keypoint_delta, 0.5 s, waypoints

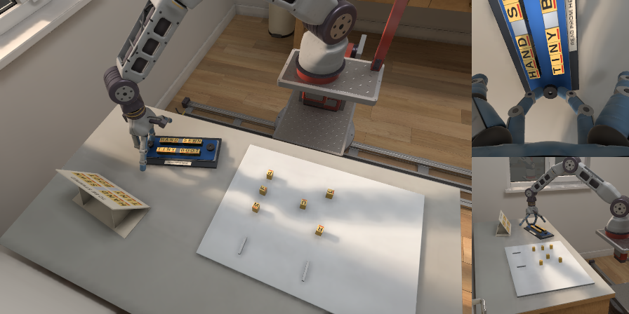R -335 712 571, 1 100 1, -28 1 -96, 126, tips 19 -99 131, 18 103 128, -18 18 149, -18 -19 149. Camera 758, -7 82 57, 100 8 0

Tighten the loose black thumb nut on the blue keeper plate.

R485502487602500385396498613t500500499i500500500m500489497r500511497
